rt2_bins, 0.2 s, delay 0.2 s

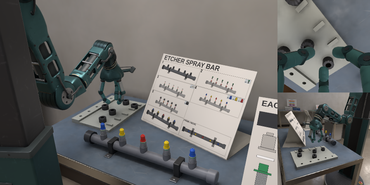R 454 -134 97, -1 -1 -100, -100 8 1, 35, tips 0 -26 152, 22 13 153, -23 13 152. Base. Camera -610 -416 556, 92 15 -37, 14 -99 -6

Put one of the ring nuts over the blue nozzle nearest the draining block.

0 149 145 121 128 128 141 194 128 128 128 128 128 128 128 128 128 128 128 128
